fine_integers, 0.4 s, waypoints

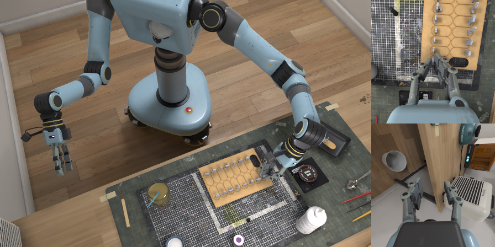R 776 -36 804, 68 44 -59, 50 33 80, 52. L 533 593 781, 34 -28 -90, -70 -71 -5, 5. Camera 991 505 1788, -47 -20 -86, -37 93 -2
77629,-3596,80449,11788,21732,10942,5171,53319,59263,78143,27164,-11268,6553,519

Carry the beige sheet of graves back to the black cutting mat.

77604,-3623,80430,11810,21743,10964,5171,53310,59281,77181,27183,-11228,6674,0
